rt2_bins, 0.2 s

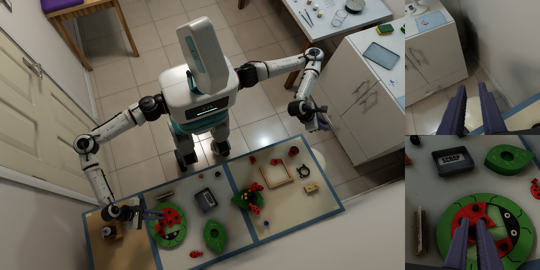R 471 -369 87, 21 61 -77, 94 -34 -1, 13. L 379 516 229, 27 69 -67, 93 -37 0, 21. Base. Camera 650 -180 1339, -37 11 -92, 35 94 -3

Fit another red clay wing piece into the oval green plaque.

0 132 109 116 128 128 128 255 128 128 128 128 128 128 213 128 128 128
